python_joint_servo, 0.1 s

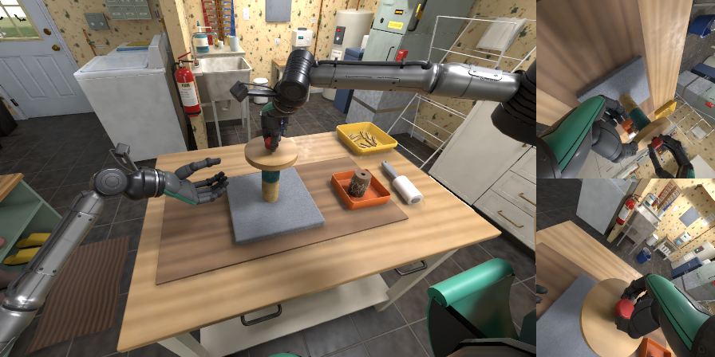R joints 111 53 -107 105 69 -66 63, 546 -193 254, -1 1 -100, 100 -8 -1, 30, tips 15 25 124, 21 70 125, 4 71 125, -13 64 121, -27 66 109. L joints 34 25 -33 100 75 -61 132, 516 -41 221, 19 -97 13, -18 9 98, 42, tips 15 -18 124, 21 -75 125, 4 -75 125, -13 -76 122, -27 -77 109. Torso joints 349. Base. Head -19 40. Camera 96 -28 553, 70 -25 -67, -32 -95 1
right.servo_j([1.938, 0.917, -1.863, 1.840, 1.198, -1.156, 1.106])
right.gripper.move(0.030)
right.move_thumb(0.015, 0.025, 0.124)
right.move_index(0.021, 0.070, 0.125)
right.move_middle(0.004, 0.071, 0.125)
right.move_ring(-0.013, 0.064, 0.121)
right.move_little(-0.027, 0.066, 0.109)
left.servo_j([0.593, 0.440, -0.583, 1.745, 1.305, -1.067, 2.303])
left.gripper.move(0.042)
left.move_thumb(0.015, -0.018, 0.124)
left.move_index(0.021, -0.075, 0.125)
left.move_middle(0.004, -0.075, 0.125)
left.move_ring(-0.013, -0.076, 0.122)
left.move_little(-0.027, -0.077, 0.109)
torso.move(0.349)
base.move(0.000, 0.000, 0.000)
head.move(-0.329, 0.698)

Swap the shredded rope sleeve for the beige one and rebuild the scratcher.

right.servo_j([1.949, 0.754, -1.886, 1.774, 1.149, -1.451, 1.608])
right.gripper.move(0.015)
right.move_thumb(0.017, 0.038, 0.121)
right.move_index(0.020, 0.061, 0.123)
right.move_middle(0.005, 0.065, 0.123)
left.servo_j([0.593, 0.440, -0.582, 1.746, 1.305, -1.068, 2.304])
left.move_index(0.021, -0.076, 0.125)
left.move_little(-0.028, -0.077, 0.109)
head.move(-0.328, 0.698)
